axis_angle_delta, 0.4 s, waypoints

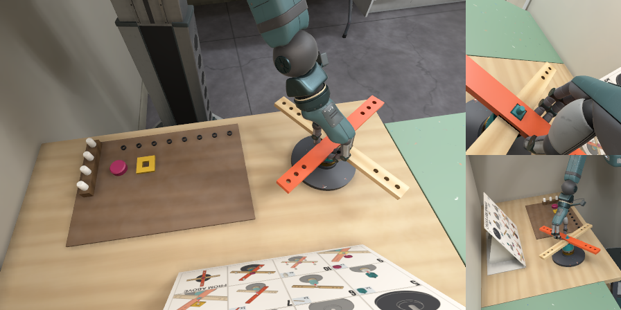R 448 555 118, -6 5 -100, 67 74 0, 30, tips 16 22 125, 24 67 125, 6 67 125. Base. Camera 774 392 605, -51 -9 -86, -9 99 -5

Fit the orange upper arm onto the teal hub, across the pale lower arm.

position: -0.1 0.0 -0.7; rotation: 0.63 -0.51 0.59 0.2; gripper: 1.5; thumb: 0.3 3.1 -0.9; index: -0.2 -1.3 -0.4; middle: -0.1 -1.5 -0.6
base: 0.0 0.0 0.0
